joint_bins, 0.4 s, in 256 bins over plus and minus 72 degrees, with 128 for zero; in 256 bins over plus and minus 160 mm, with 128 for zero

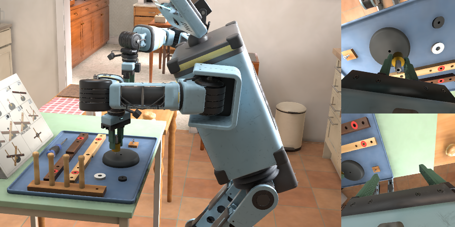R joints 132 66 -98 126 -80 92 -121, 399 -296 203, 0 0 -100, 0 -100 0, 110. L joints 118 18 -103 114 87 -78 66, 388 28 80, 0 0 -100, 49 87 0, 31. Torso joints 418. Base. Camera 46 1662 759, 8 -95 -32, -99 -10 4

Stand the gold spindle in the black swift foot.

128 128 128 128 128 128 128 255 127 126 128 127 128 128 135 0 128 128 128 128
